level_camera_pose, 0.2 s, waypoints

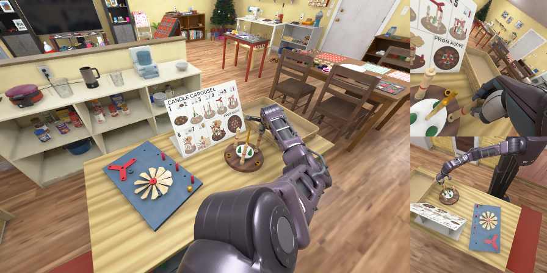R 267 528 606, 0 100 0, 39 -1 92, 9, tips 13 30 104, 20 51 105, 4 51 105, -8 36 47, -18 35 43. Base. Head -66 42. Camera 693, 0 67 74, 100 0 0
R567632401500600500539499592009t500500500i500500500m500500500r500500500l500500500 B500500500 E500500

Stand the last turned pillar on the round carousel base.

R567633401501600501539498592000t502516494i498491497m500492497
